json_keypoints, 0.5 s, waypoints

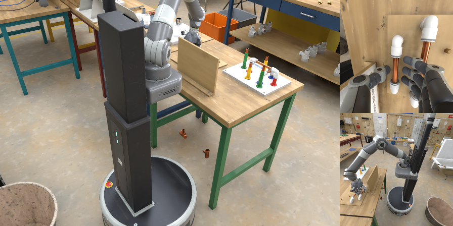R 532 335 61, -16 0 -99, 99 1 -16, 30, tips 0 -28 176, 30 26 178, 0 26 178, -30 25 178. Base. Camera -563 -973 936, 46 64 -62, 82 -58 2
{"arm": {"points": [550.9, 335.3, 180.0, 507.3, 334.8, 65.4, 556.8, 335.6, 57.5], "thumb": [0.0, -27.7, 176.0], "index": [30.3, 25.7, 178.3], "middle": [0.0, 25.8, 178.2], "ring": [-30.3, 25.4, 178.1]}, "base": [0.0, 0.0, 0.000]}

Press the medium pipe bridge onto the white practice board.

{"arm": {"points": [550.5, 335.2, 180.6, 513.1, 335.0, 65.0, 550.6, 335.5, 59.1], "thumb": [0.0, -20.9, 176.0], "index": [30.3, 17.8, 178.3], "middle": [0.0, 18.8, 178.2], "ring": [-30.3, 18.5, 178.2]}}
